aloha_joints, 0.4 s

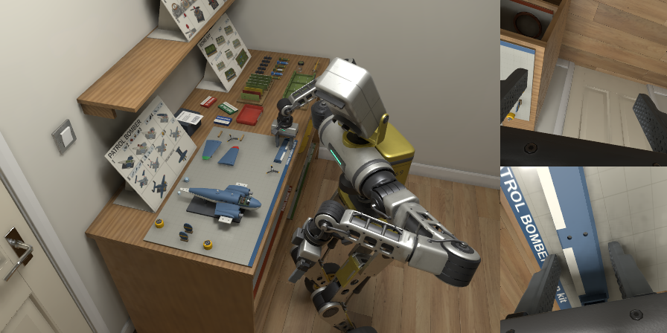R joints 81 136 -114 132 -107 63 -54, 104 -470 22, 0 -1 -100, 80 -60 0, 51. L joints -8 107 29 128 111 -76 14, 359 281 271, 29 -17 -94, 50 86 0, 110. Torso joints 387. Base. Camera 651 894 1228, -20 -71 -67, -95 30 -3
[-0.145, 1.866, 0.506, 2.228, 1.934, -1.324, 0.253, 1.00, 1.411, 2.373, -1.987, 2.303, -1.860, 1.105, -0.946, 0.46, 0.387, 0.000, 0.000, 0.000]

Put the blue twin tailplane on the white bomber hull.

[-0.144, 1.867, 0.507, 2.227, 1.936, -1.324, 0.253, 1.00, 1.412, 2.378, -1.989, 2.299, -1.851, 1.099, -0.957, 0.10, 0.387, 0.000, 0.000, 0.000]
